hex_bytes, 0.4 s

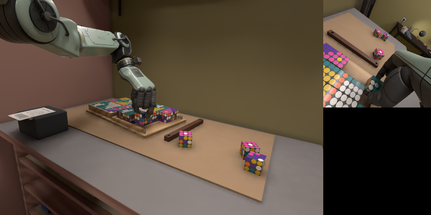R -60 218 668, -2 100 0, 75 1 -66, 21, tips 20 28 149, 20 82 150, 8 54 76, -13 52 67. Base. Camera 296, 1 28 96, 100 -4 0

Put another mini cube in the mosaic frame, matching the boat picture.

8008048B8800800800F2F7FB7BA8107EC84580D800800800800800800800800800
